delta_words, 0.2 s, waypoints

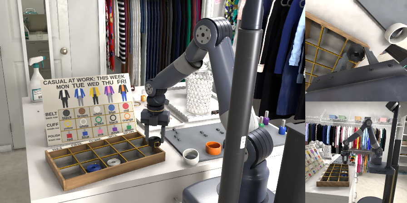R 26 593 1177, 1 100 0, 98 -1 -22, 53. Base. Camera 1592, 1 34 94, 100 -3 0

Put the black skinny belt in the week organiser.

R left 19 down 8 near 9 tipaway 0 close 10 B500499500
